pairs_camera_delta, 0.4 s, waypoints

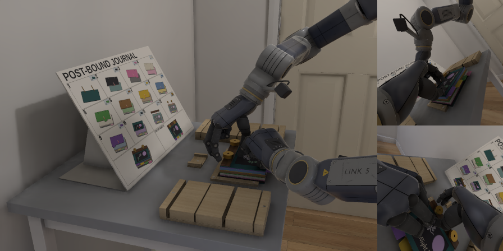R 97 67 862, 3 94 34, -97 10 -21, 42, tips 16 18 124, 24 75 126, 7 75 126, -10 40 66, -22 40 58. L 163 75 831, -17 42 89, 21 90 -38, 11, tips 14 -34 123, 23 -61 125, 6 -60 125, -10 -40 66, -21 -39 60. Base. Camera 414, -3 -94 -34

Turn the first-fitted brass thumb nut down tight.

R: position x=+0 y=+1 z=+0 rotation rx=-0.6 ry=-18.3 rz=-7.3 thumb thumb_x=+0 thumb_y=+0 thumb_z=+0 index index_x=+0 index_y=+0 index_z=+0 middle middle_x=+0 middle_y=+0 middle_z=+0 ring ring_x=+0 ring_y=+0 ring_z=+0 little little_x=+1 little_y=+0 little_z=+1 | L: position x=-1 y=+9 z=+1 rotation rx=-0.9 ry=-0.1 rz=-0.2 grip=+23 thumb thumb_x=+1 thumb_y=+23 thumb_z=+4 index index_x=+0 index_y=+0 index_z=+1 middle middle_x=+0 middle_y=+0 middle_z=+1 ring ring_x=+0 ring_y=+0 ring_z=-1 little little_x=+0 little_y=+0 little_z=+1 | base forward=+0 left=+0 turn_left=+0.0
